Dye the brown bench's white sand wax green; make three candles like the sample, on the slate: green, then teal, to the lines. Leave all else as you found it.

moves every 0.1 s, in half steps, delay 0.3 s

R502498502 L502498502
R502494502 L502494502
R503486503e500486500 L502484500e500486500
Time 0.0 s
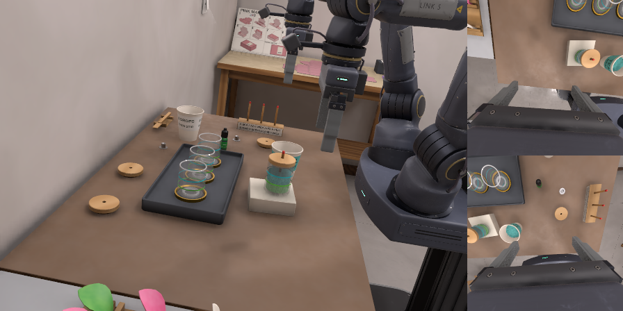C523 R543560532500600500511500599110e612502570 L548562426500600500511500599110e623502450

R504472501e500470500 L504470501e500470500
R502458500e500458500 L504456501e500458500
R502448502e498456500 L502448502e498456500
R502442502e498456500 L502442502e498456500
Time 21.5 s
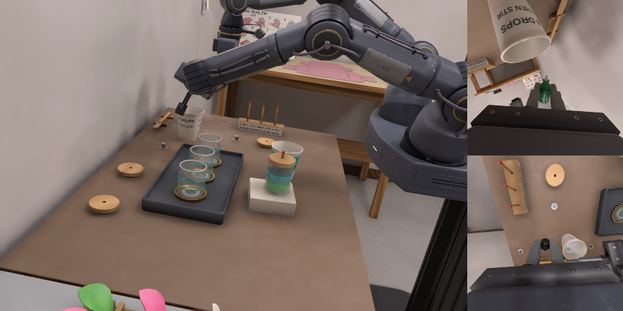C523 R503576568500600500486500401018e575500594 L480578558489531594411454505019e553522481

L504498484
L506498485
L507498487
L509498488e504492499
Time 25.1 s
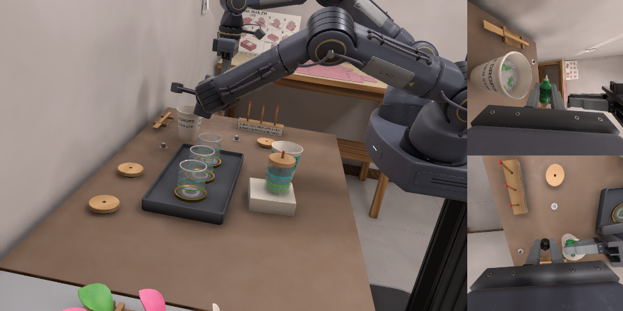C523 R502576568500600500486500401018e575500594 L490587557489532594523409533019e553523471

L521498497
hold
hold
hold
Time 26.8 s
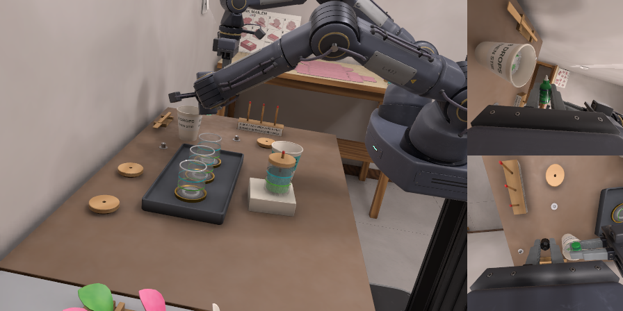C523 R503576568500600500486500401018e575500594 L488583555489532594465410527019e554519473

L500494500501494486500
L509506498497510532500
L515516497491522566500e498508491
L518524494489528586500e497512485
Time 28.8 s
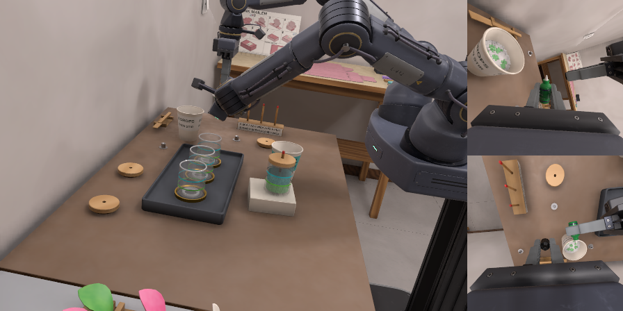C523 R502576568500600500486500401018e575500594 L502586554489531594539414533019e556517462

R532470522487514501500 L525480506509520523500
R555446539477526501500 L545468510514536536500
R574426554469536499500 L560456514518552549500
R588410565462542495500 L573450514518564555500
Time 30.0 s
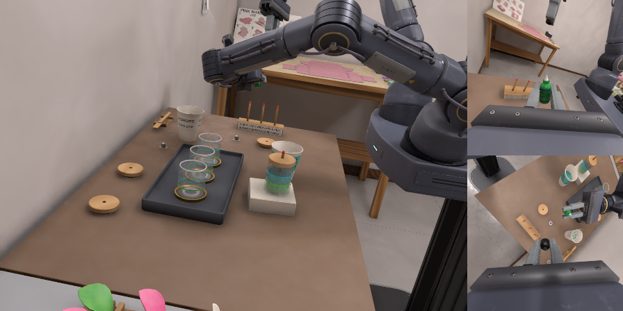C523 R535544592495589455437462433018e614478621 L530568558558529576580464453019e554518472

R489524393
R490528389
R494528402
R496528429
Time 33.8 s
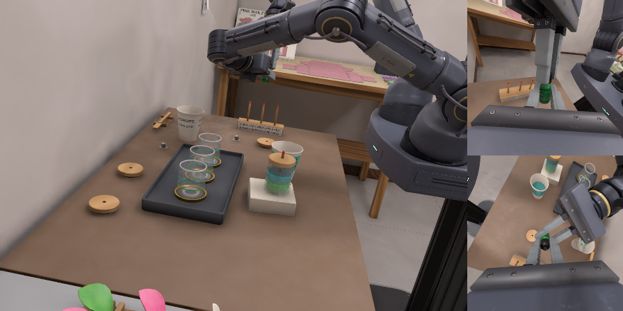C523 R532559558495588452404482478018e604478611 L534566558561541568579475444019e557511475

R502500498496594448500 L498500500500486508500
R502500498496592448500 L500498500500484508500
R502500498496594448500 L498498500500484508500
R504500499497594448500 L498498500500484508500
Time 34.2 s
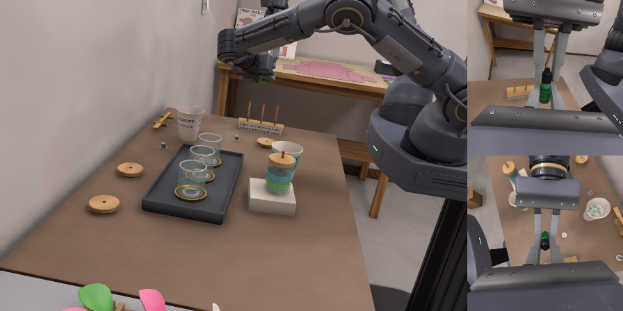C523 R532559558494588452417522551018e605475605 L534566558549544576587481455019e560505469

R504500499496596448500 L500500500500486508500
R504500499496594448500 L498498500500484508500
R502500498495592450500 L498498500500484508500
R502500498495592450500 L498498500500484510500
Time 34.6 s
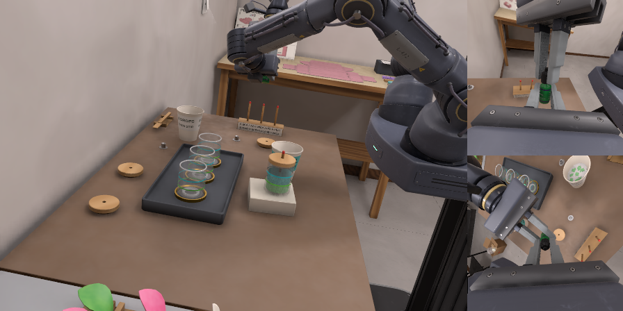C523 R532559558495588452480546587018e605473600 L533566558537545581593486465019e564501465

R504500499495592450500 L500500500500486508500
R504500501496592448500e498496465 L500498502500486508500
R502500500496594448500 L498498502500484508500
R502498498497594448500 L498498500500484508500
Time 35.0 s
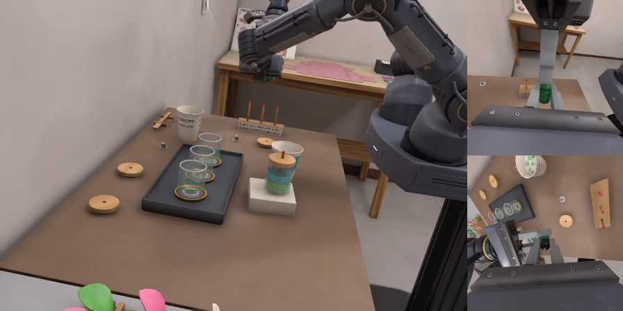C523 R532559558495587451554543572018e605472595 L533566558525547585597493475019e567498461

R504500499497592450500 L500498500500486508500
R502500498495592450500 L498498500500486508500
R502500498495592450500 L498498500500484508500
R502500498496594448500 L498498500500484508500
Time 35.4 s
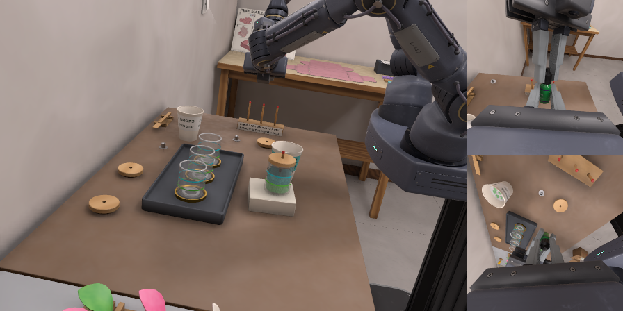C523 R532559558495587452595519525018e605471590 L532566559514547587599498485019e569496459

R504500499496596448500 L500498500500484508500
R504500501496594448500 L500498500500484508500
R502500500497590450500 L500498500500486508500
R502500500496586454500 L500498500500486508500
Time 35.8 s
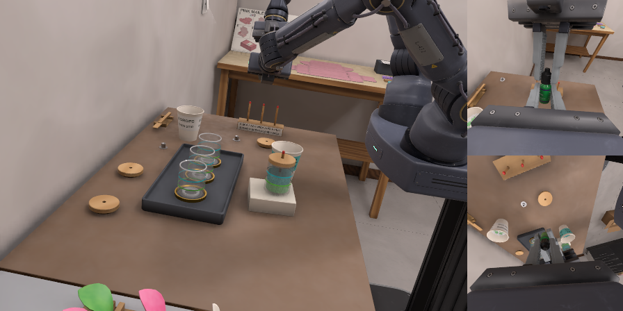C523 R532559558495587452585478451018e605471583 L532566558500547588600504497019e571495455

R502500500497576460500 L500500500500486508500
R502500500498550473500 L498500502501478513500
R502500500501522488500 L498498500500470516500
R502494500 L499498496499478512500
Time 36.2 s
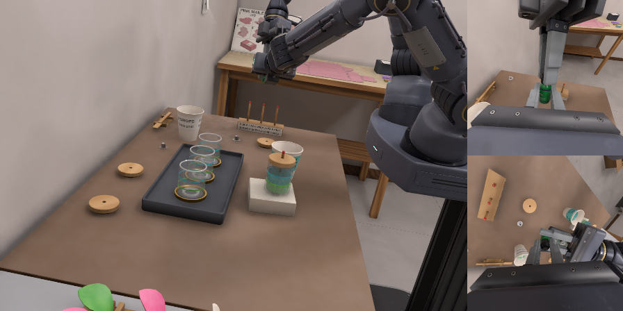C523 R532559558495587452536457417018e604471578 L531566558490547588599509507019e572495452

R503488505
R502488509
hold
hold
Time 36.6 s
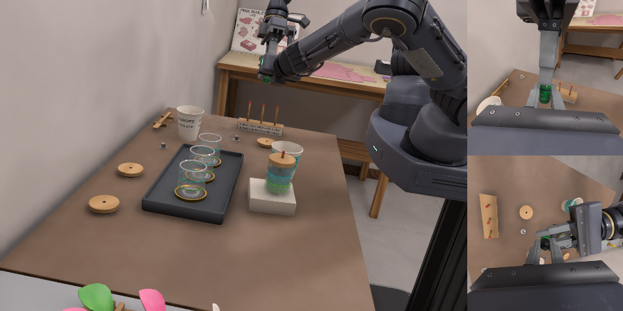C523 R532559557495588452512453412018e605471576 L531566558472544585596518522019e570505442

hold
L499504496500498500526
hold
hold
hold
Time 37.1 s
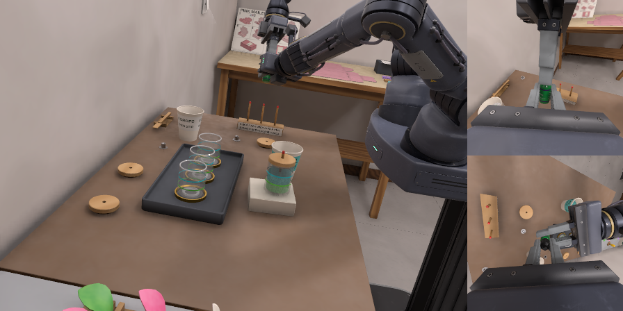C523 R532559558495588453512453412018e605471576 L531565559472544585596518522019e570505442

R502496502
hold
hold
hold
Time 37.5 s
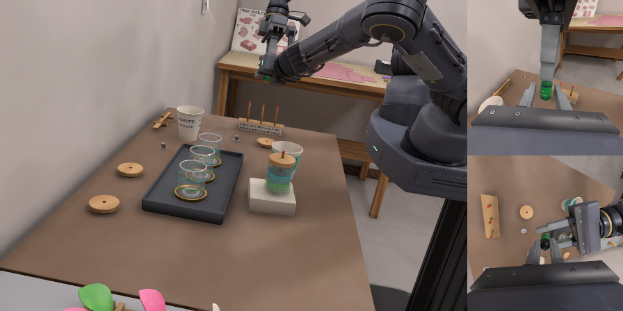C523 R532558558495588453511453412018e605471577 L530566558471544585596518523045e570506442

hold
hold
L503498503
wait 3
L504494491498502500500
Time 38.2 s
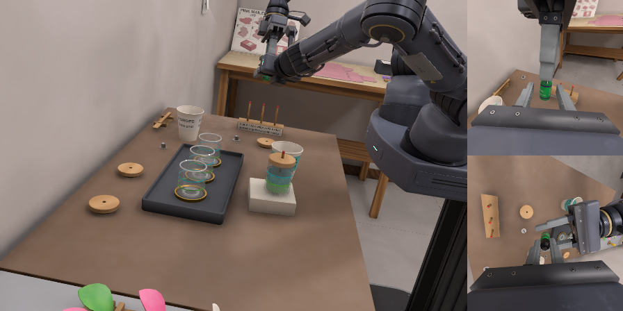C523 R532558558494588453511453412018e605471577 L530566558471544585596518523045e570506442

L505488477498506498500
L512476456499510494500e549424511
R502500498 L514468438500514492500
R495512493505492503500 L516468420495508487500
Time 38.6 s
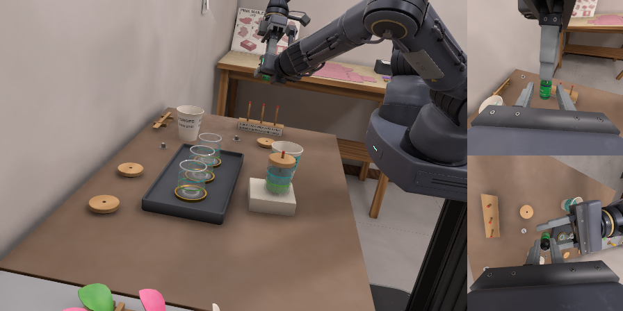C523 R532558558495588453511453412018e605471577 L531565557472545585596518522045e571504442

R484530482510480509500 L514478403490498481500
R469554466519462515500 L512488386481482473500
R457574455529448519500 L511498371476466470500
R448588447532440520500 L510504365474454469500
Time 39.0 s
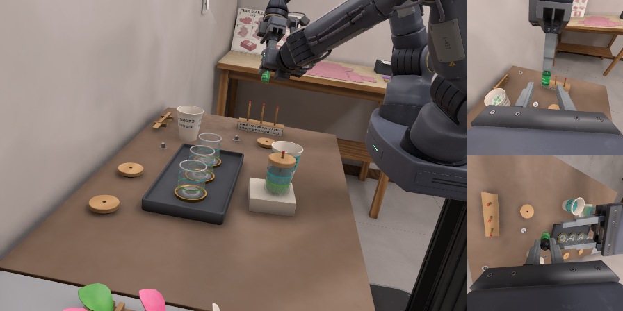C523 R531560557495589455515456412018e604471576 L533560543481548585598511516045e583488444

R445592444532434520500 L510508359472448471500
R445594444533432516500 L508508356473444473500
R446590447532434511500 L507506360475442476500
R451582452529438507500 L509506361476440480500
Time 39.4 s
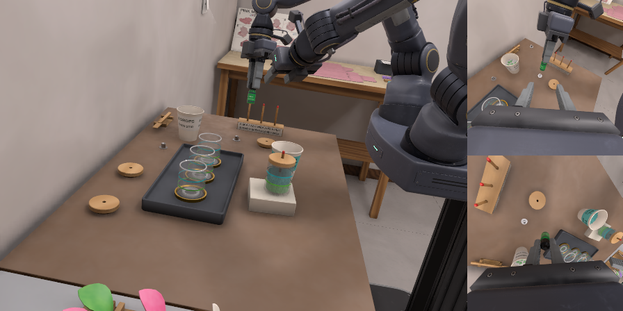C523 R520579546498597475558480421018e590484562 L535560512471568567589494545045e609471448

R458574460524446503500 L508506356477438483500
R471558473516464504500 L509504361478440487500
R485546486508480502500 L508502373479444491500
R495534495 L508500403485456494500
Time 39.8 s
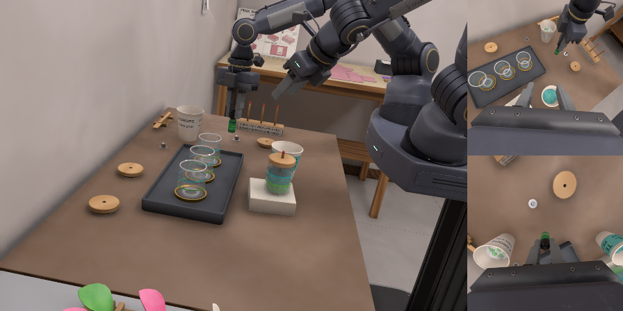C523 R510595537500600494586497449018e581499551 L536561486461581543565492575045e620467450

R500524500 L504500435490470498500
R502514502 L501500469494486499500
R503508503500500500522 L502500490
hold
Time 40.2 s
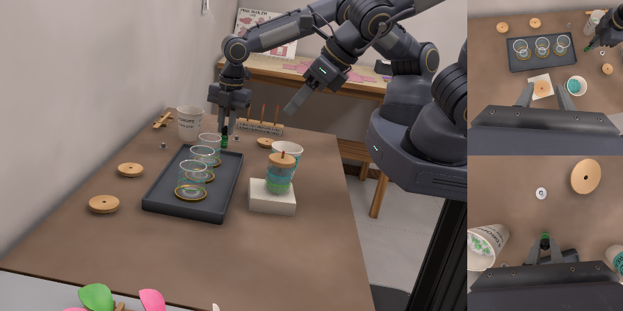C523 R507605534500600499592500461018e576511547 L538561461455588517533499594045e629465451

hold
hold
hold
hold
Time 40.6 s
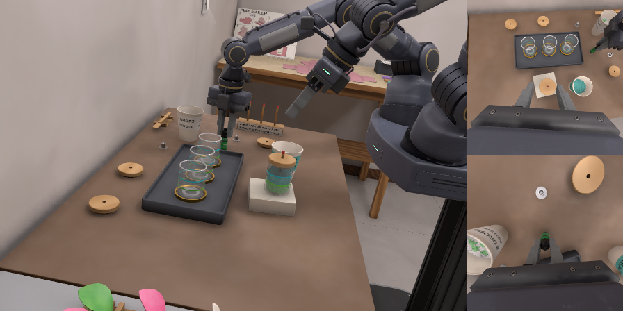C523 R507606534500600500592500461028e576511546 L538562459455588515531500595045e629465451

L502498502
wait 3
R502486502
R502472500
R506446501
R512424501e523460497
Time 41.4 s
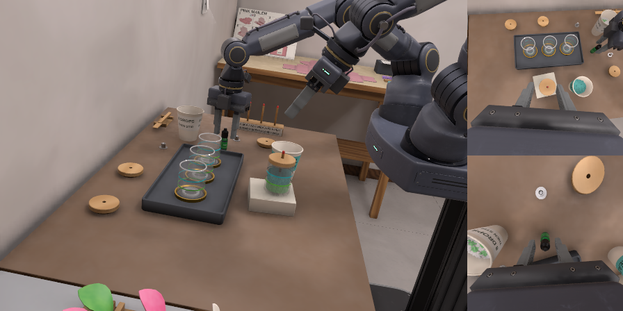C523 R507606534500600500592500461040e576511547 L538562459455588515531500595045e629465451

R518406500
R523402497
R521418499
R516446502
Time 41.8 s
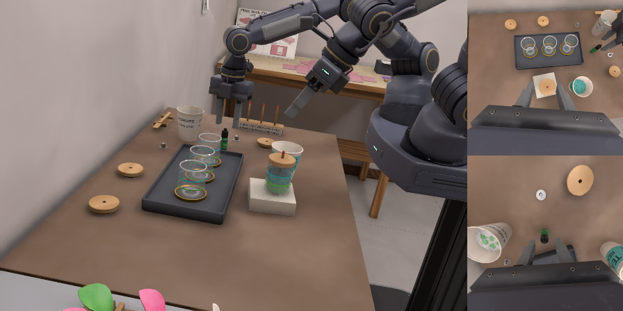C523 R508594534500600500592500461040e581503546 L537562459455588515531500595045e629465451

R510474502
hold
hold
hold
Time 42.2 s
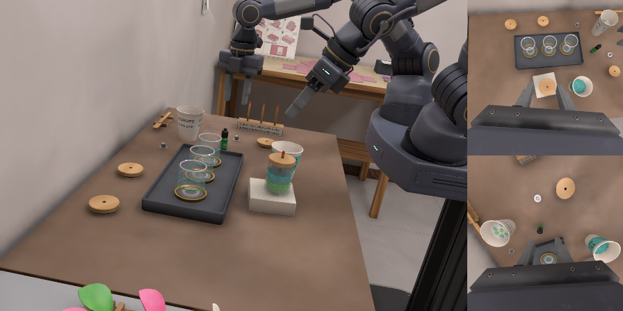C523 R512579533500600499592500461040e585496547 L538562459455588515531500595045e629465451

B499504499
B498516495
R502498498 B497530491
B496537490
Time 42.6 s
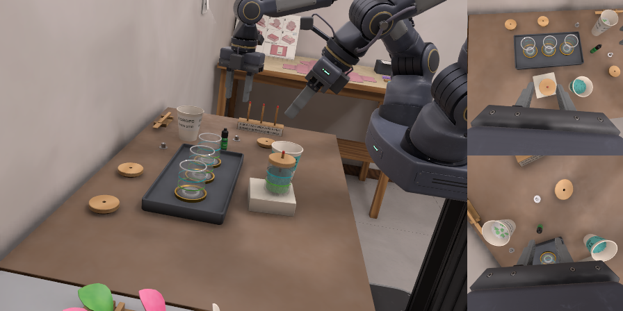C523 R512579533500600499592500461040e585496547 L537562459455588515531500595045e629465451

B496531492
B498516496
B506507499
B518507500
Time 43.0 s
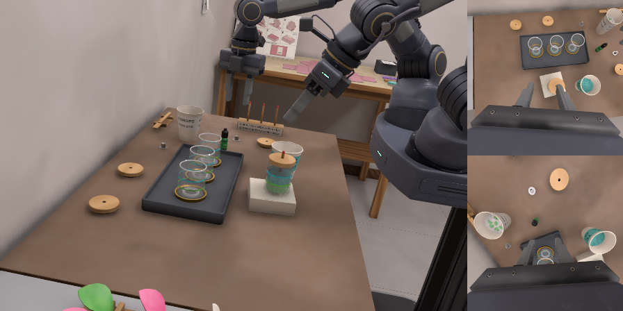C523 R512578524500600500591500459040e586496538 L536562449455588516533500594045e627465442

B527512500
B525513500
B514508500
hold
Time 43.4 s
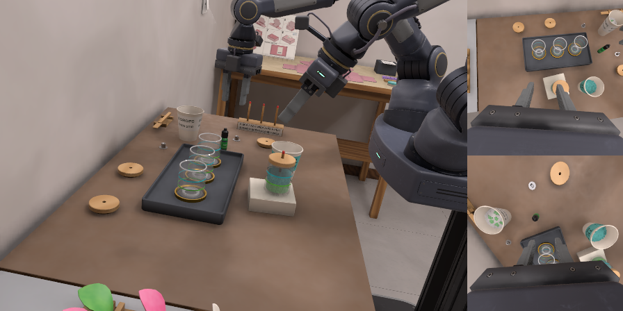C523 R508578522500600499591500458040e583496534 L531561448455588516534500594045e623465437

hold
hold
hold
hold
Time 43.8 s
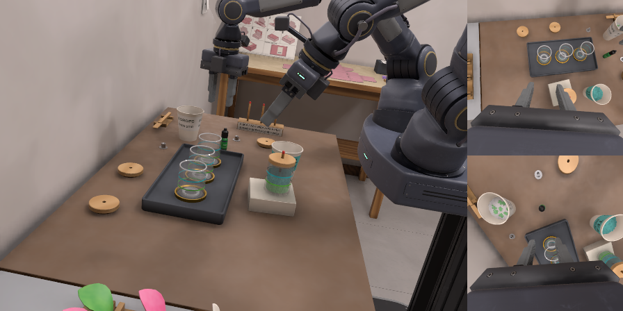C523 R502578519500600500591500458040e576495531 L526561445455588516534500594045e617465434

hold
hold
hold
hold
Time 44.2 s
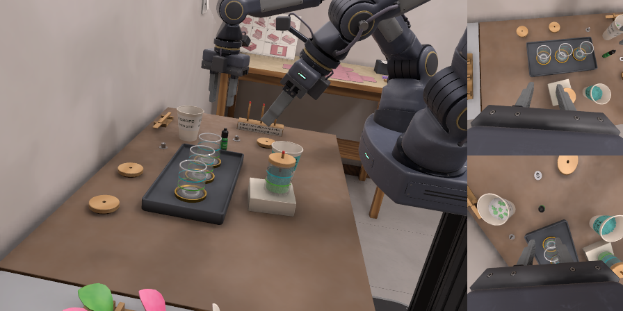C523 R502579519500600500591500458040e576496531 L525562445455588516534500594045e616465434

R494500519501498504481
R482504541500496508500
R467508573501492513500
R453512598502488517500
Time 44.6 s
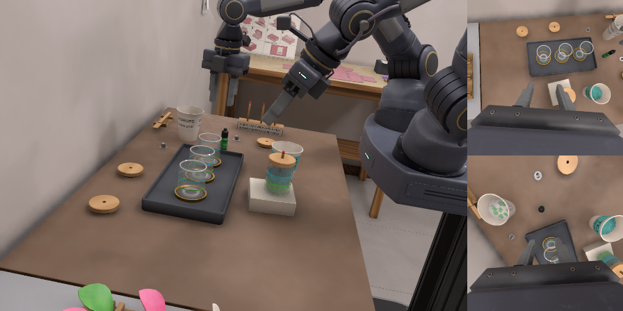C523 R501579520499600500591501459040e576495532 L525562445455588516534500594045e616465434

R443516614503486521500
R440518620505486524500
R439520624507486524500
R442522620507486522500
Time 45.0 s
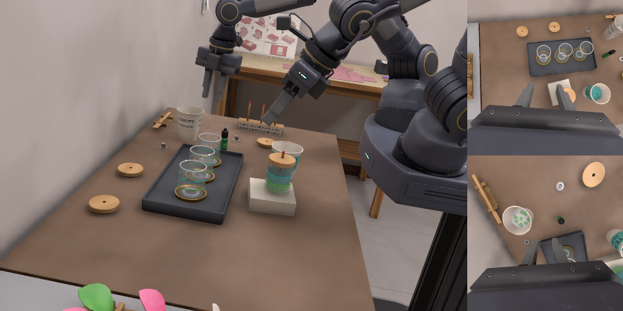C523 R492581539488599501593512466021e572495540 L525562445455588516534500594045e616465434

R442528620507486522500
R442532618507486522500
R446538611507486522500
R450544603508488520500
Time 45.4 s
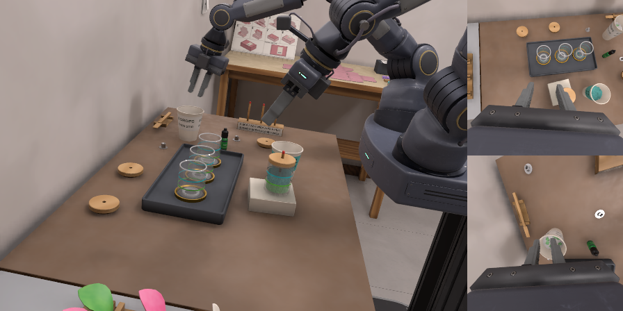C523 R480586561474596503593526475021e568497550 L525562445455588516534500594045e616465434

R461546581505492515500
R475544558504494511500
R487530530
R495516511
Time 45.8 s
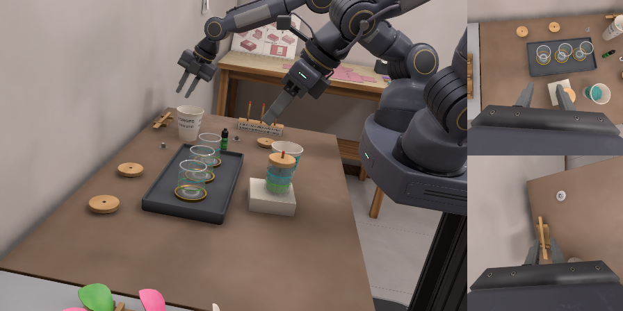C523 R468596586459591505590541486021e561507567 L525562445455588516534500594045e616465434

R500504502500500502500
hold
hold
hold
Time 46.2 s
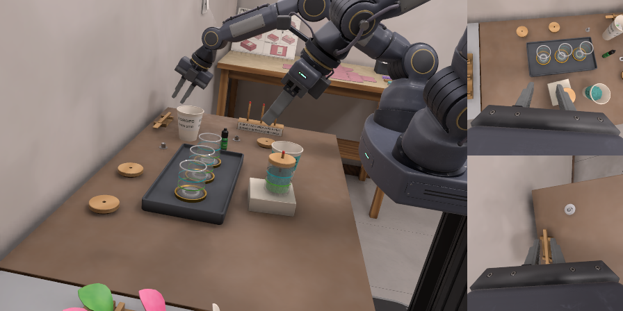C523 R466601590457590505589544488021e559511570 L525562445455588516534500594045e616465434

R498508500
R492522500502500500500
R483538502
R477546503502502500500
R479546503
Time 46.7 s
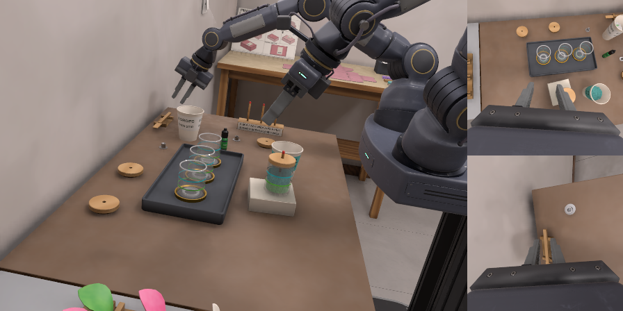C523 R466601590456590505589544488021e559512570 L525562445455588516534500594045e616465434

R485538503
R491524502500500502500
R496512501
hold
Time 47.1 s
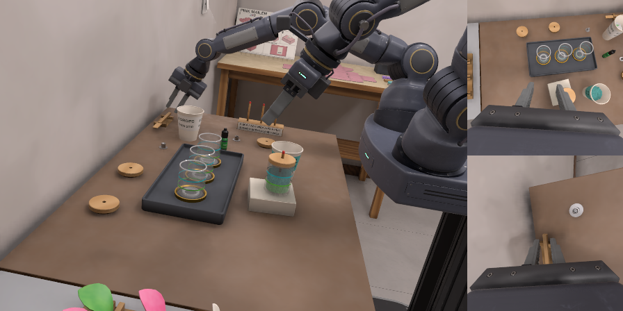C523 R461611590457590507589544488021e555525570 L525562445455588516534500594045e616465434

hold
R502498500500500500479
hold
R502498500
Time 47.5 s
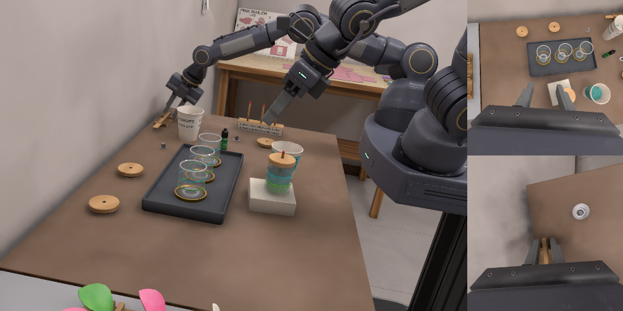C523 R460614590456590507589545488021e554527570 L525562445455588516534500594045e616465434

hold
hold
hold
hold
hold
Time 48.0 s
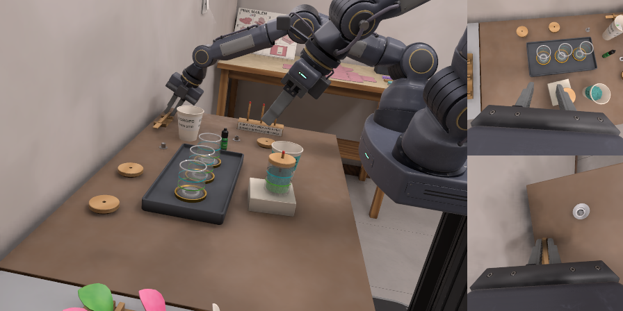C523 R460614590456590507589544488011e554527570 L525562445455588516534500594045e616465434

R502490500
R502478500
R502452498500498500500
R503426497500494502500 L501500504500500500540
R506398491499482504500 L498502520502500502540
R510378484501468506500 L489508541503500505540
R513370472501448513500 L479518575504502509540
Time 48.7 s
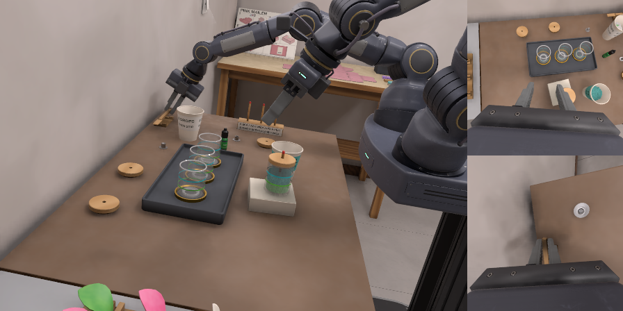C523 R460607590456589506589545489011e556521570 L525562445455588516534500594045e616465434

R517378461500432518500 L469528602503502513540
R518400459502428525500 L467528609505502513527
R520422459504430530500 L468524604505502513500
R520438459503434531500 L470522596505502513500
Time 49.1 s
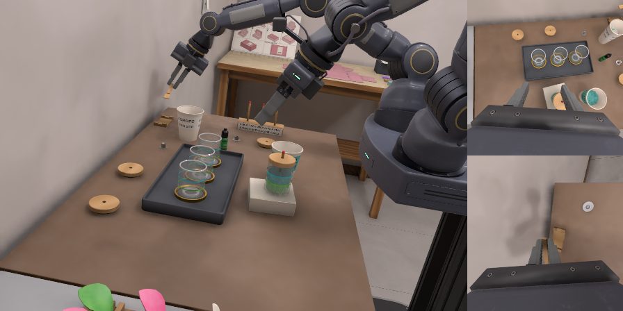C523 R461586586451587496587549509011e562507574 L522564453452586518534499594072e612466434

R519446461505436534500 L472524596506502512500
R519456461506440536500 L474524595506502512500
R520458459507438543500 L471522600505502513500
R523458452508432555500 L466526615505502515500
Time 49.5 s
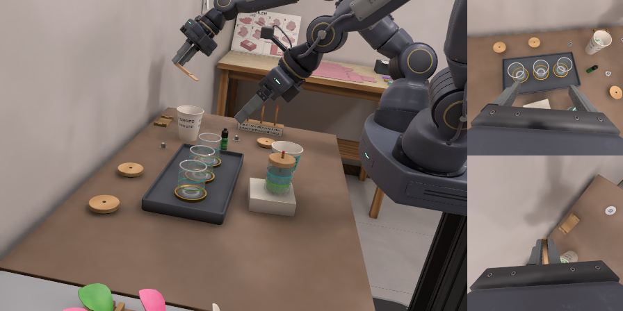C523 R465566576442575468556565552011e574496591 L514570478444580522536499593099e595466446

R526460449510430566500 L459528624505502515500e462532668
R529464445511430576500 L457532634506502518500
R529468445510436582500 L459532634506502518500
R528474447507444586500 L461532626507502516500
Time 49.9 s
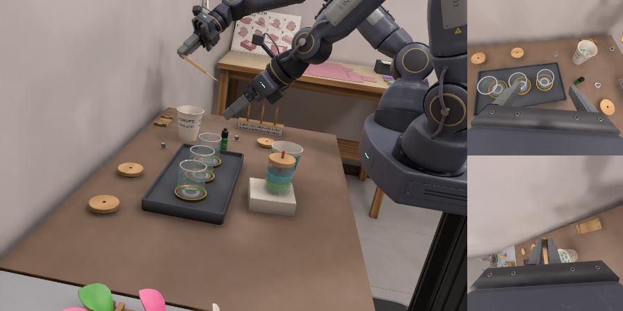C523 R468559568440560448511571569011e578498602 L509575496438575525537499593099e588468468

R531480445506450590500 L464530621507502516500
R530488447506460592500 L469526602505502513500
R529494455504470583500 L478520579504502509500
R522500468500480562500 L486512544503500505500
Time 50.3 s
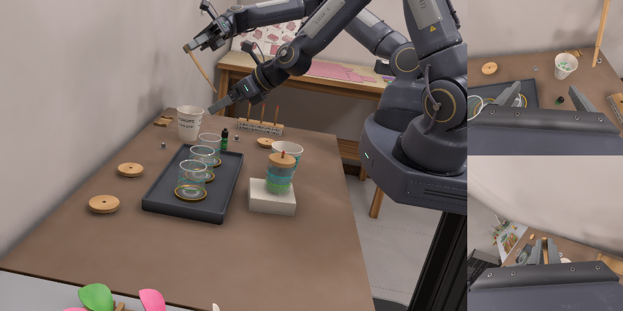C523 R474552556445527421436546561011e581519621 L498583528430565530539500592099e585483507

R514502476499488539500 L496506520503500503500
L499500506
R503498495501498504500
hold
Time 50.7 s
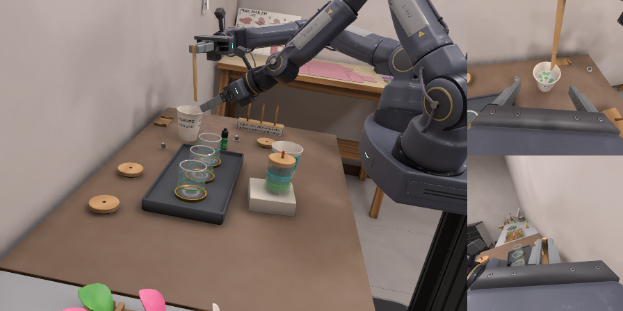C523 R479552549454501411411504546011e580539625 L494587542426560531539500592099e586491517

hold
hold
hold
R501498494 L501498496
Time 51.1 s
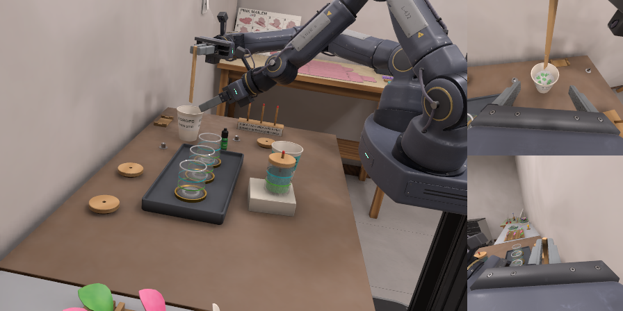C523 R480552548455500411411500545011e579539625 L494587543426559532540500592099e585491517

R502498492 L501498494
hold
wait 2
L496510499
L491522502
